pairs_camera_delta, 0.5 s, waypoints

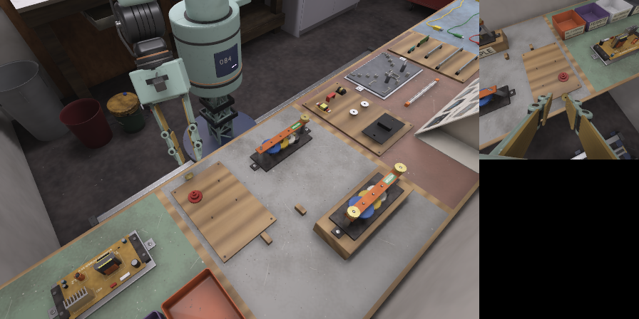R -143 -17 744, 24 88 41, -97 24 5, 37. Camera 648, -4 -61 -79

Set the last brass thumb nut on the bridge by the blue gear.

position x=-26 y=+20 z=+9 rotation rx=-10.8 ry=-20.5 rz=-20.6
